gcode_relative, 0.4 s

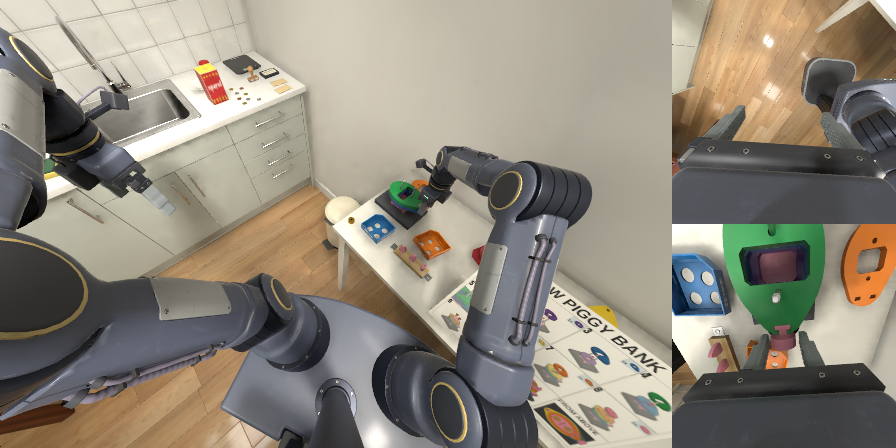R 599 -98 100, 0 0 -100, 88 -48 0, 42. L 150 470 411, 0 0 -100, 0 -100 0, 110. Base. Camera 37 26 750, 49 20 -85, 37 -93 0

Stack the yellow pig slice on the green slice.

T1 G91 G1 X-1.5 Y-6.0 Z19.2 A-0.1 B0.2 C-1.0 S42.0
T2 G91 G1 X0.3 Y0.2 Z-0.1
